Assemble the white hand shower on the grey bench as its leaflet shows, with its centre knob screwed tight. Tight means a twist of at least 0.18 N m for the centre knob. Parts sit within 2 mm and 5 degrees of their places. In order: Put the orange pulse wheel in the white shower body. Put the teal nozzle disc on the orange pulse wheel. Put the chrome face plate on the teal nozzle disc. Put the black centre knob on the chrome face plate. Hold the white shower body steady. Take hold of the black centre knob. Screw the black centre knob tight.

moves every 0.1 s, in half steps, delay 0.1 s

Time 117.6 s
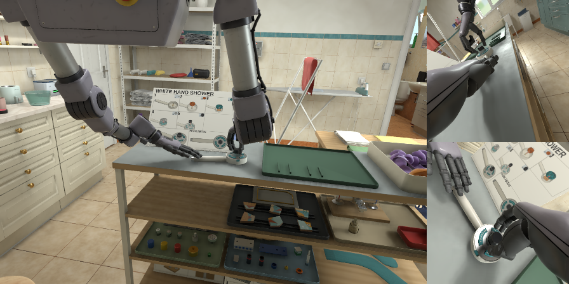C519 R528600517502600500440501580040t515519624i523574625m505575625r489540566l473538560e528545418 L465617507522598495403521488029t555396574i530357597m505347602r480356598l456380588e409540443

R501498498501428503500 Lm499516515
R498500499499450502500 Lm499516515
R498502499499474502500 Lm499515514
Lm499515514
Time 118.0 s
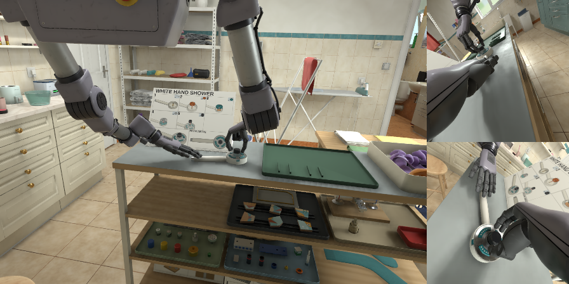C519 R528600517501600501411501546040t515519624i523574625m505575625r489540566l473538560e534541429 L465617507522598495403521488029t555396574i530357597m505347602r480356598l456380588e409540443

Lm499516514
Lm499516514l500501501
Rt500503500i500498500m500497500 Lm499515514l500498497
R498500499t500506500i499494500m500493500 Lm499515514
Rt500509500i499491500m500490500 Lm499515514
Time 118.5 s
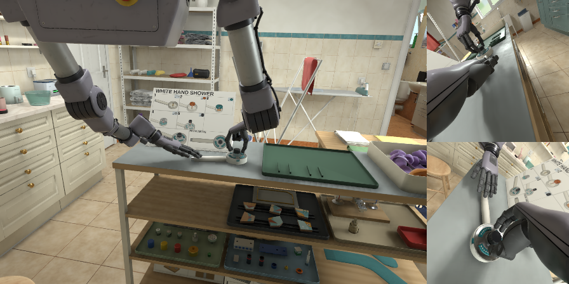C519 R528600517501600501411500545039t515520624i523574625m505574625r489540566l473538560e534541430 L465617507522597495403521488029t555396574i530357597m505347602r480356598l457381590e409540443

Rt500510500i499490500m500495500 Lm499515514
Rt500498500i500496500m500495500 Lm499515515
Rt501504499m500497499 Lm499515515
Rt502521493i499491497m500490496r500500498l500500498 Lm499516515
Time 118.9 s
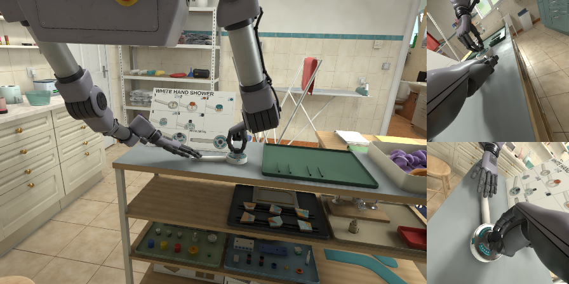C519 R528599516501600501411500545025t515525625i522566626m505566626r489540566l473538560e534541430 L465617507522598495403521488029t555396574i530357597m505346602r480356598l456380588e409540443

Rt504536486i499484494m500485493r500500497 Lm499516515
R498500499500508500500t505540481i498481492m500482491r500500497l500500497 Lm499516515
R497500501500524500500t505540482i498480492m500481491r500500497 Lm499516514
R496500499500536500500t505539482r500500497l500500498 Lm499516514
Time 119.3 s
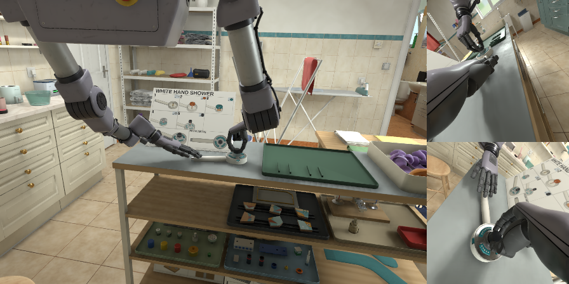C519 R528600517501600501412500547021t515528624i522564625m505564625r489540563l473538558e534541430 L465617507522597495403521488029t555396574i530357597m505347603r480356598l456380588e409540443

R497500498500538500500t506538483i498481493r500500497l500500498 Lm499515513
R498500499500536500500t508536485i499483494m500482492r500501497l500500498 Lm499515513
R500500500500530500500t510533487i499486495m500483493r500501497l500500498 Lm499515513
R500500500500526500500t511530489i499488496m500484493l500501498 Lm499515513
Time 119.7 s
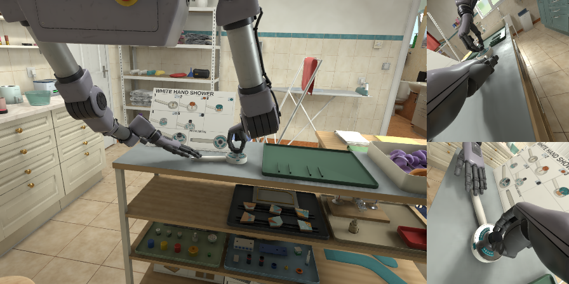C519 R528600516501600500426501567021t509528624i522563624m505565625r488541559l473538555e533543423 L465617507522597495403521488029t555396574i530357597m505347602r480356598l456380588e409540443

R500500500500522500500t512528490i499489496m500485493r500501498l500501498 Lm499515514
R500500500501516498500t512526491i499490497m500486494l500501498 Lm499516514
R500500500501510498500t512525492m500487494r500501499l500501498 Lm499516515
Rt512524492 Lm499516515
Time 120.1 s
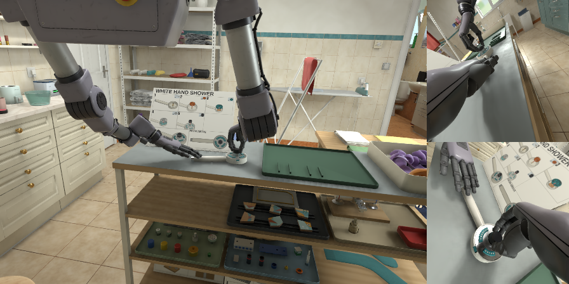C519 R528600516501600500436501577021t510528624i522564625m505565625r488542556l473539552e531544420 L465617507521598495403521488029t555396574i530357597m505347601r480356598l456380588e409540443

Rt512525492l500501499 Lm499516515l500501501
Rt512526491 Lm499515514l500498497
Rt507515496i499494498m500493497 L496510495m499515514
R500500500500498500500t500502500i500499500m500499500 L501504496m499515514
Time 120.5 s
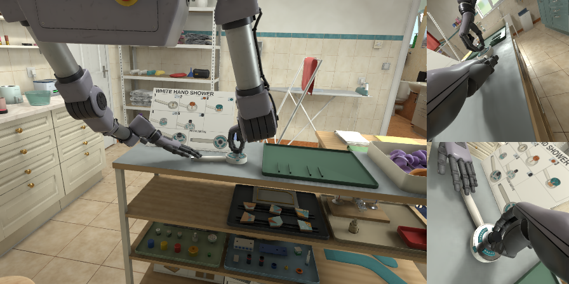C519 R528600516501600500437501578022t511527624i522564625m505564625r488543556l472540551e531544420 L465617507522598495403521488029t555396574i530357597m505347602r480356598l457381590e409540443

R498500499500496500500t499500500i500501500m500501500l500499500 L505498496m499515514
R498502499500494500500t499500500 L509492497m499514513
R498498499500490500500t500500499i500501500m500502500 L504484498m499512511
R500492500499484502500i500501500m500502500 L495468497m499511509
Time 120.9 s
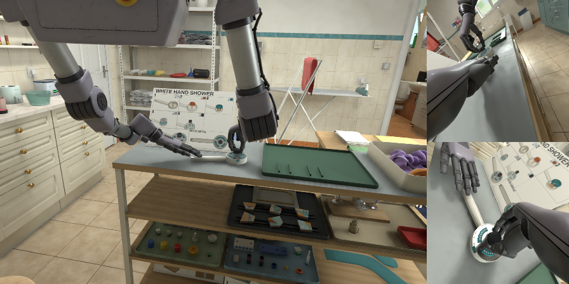C519 R528600517501600500435501576026t510525624i522565625m505565625r488543556l472539551e531544421 L466615507521598495403520488027t555396574i530357597m505352607r480356598l456380588e410540442

R500482500499472502500t501497499i500504500m500505500 L475452490m499506505
R502468501499456502500t503493500i501508500m500507500r500498504l500499504 L455436477m499497497
R509458494503444499500t504493501i501508500m500508500r500497506 L441432462m500489490
R523452477508440496500t503496501m500505500r500498506l500499505 L433432449m500488489
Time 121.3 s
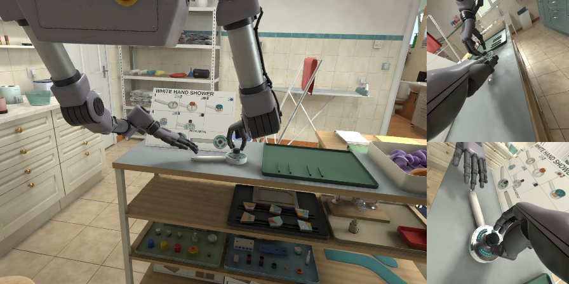C519 R528596517501600500422500562034t511522623i523570625m505570625r488542557l473539552e534542425 L462606505519598494402518488023t555396574i530357597m505360614r480356598l456380588e409543434

R537450457517442493500t502499501r500500505l500499505 L433436442m500492492
R551450443526444491500r500500504 L436444441m500496496
R560452434529446493500 L446454451
R560454434529452496500 L463468465
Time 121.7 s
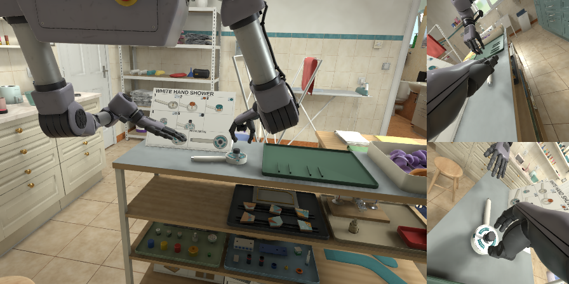C519 R535586510504599512403500526043t514518625i523575625m505575625r489540564l473537558e547537421 L448593494518598495402518488029t555396574i530357597m505347603r480356598l456380588e402548420

R549464446526462498500l500500501 L482482480
R533476462519474501500
R520486478511484502500
L499500502
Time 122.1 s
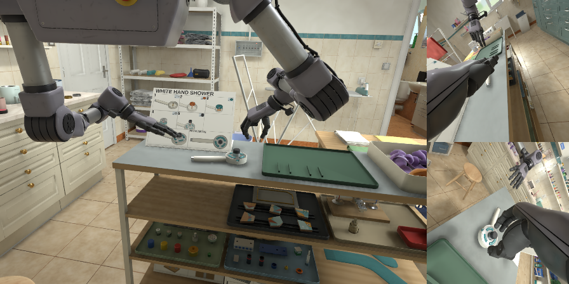C519 R544578500500595531400501498042t515518625i523575625m505575625r489540566l473537560e568523409 L443588489518598494402518488029t555396574i530357597m505347602r480356598l456380588e398548415

hold
hold
Ll500501501
Ll500498497
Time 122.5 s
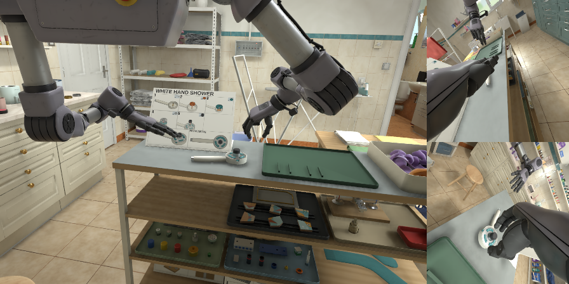C519 R545577499498595532400500496042t515518625i523575625m505575625r489540566l473537560e570521408 L443588489518598494402517488029t555396574i530357597m505347602r480356598l456380588e398548415

hold
hold
hold
hold
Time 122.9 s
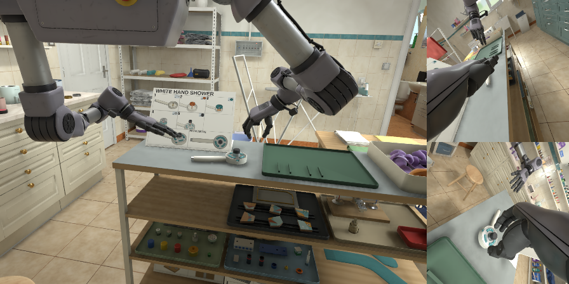C519 R545577499498595532400500496042t515518625i523575625m505575625r489540566l473537560e570521408 L443588489518598494402517488029t555396574i530357597m505347602r480356598l456380589e398548415

hold
hold
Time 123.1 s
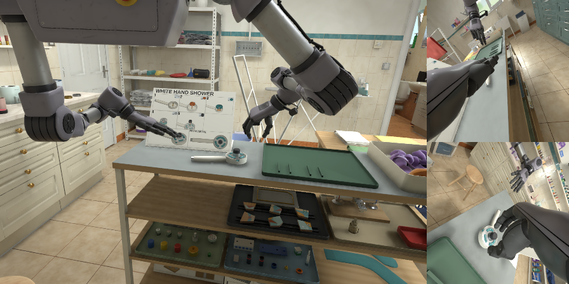C519 R545577499498595532400500496042t515518625i523575625m505575625r489540566l473537560e570521408 L443588489518598494402517488029t555396574i530357597m505347602r480356598l456380588e398548415

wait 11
Ll500501501
Ll500498497
done
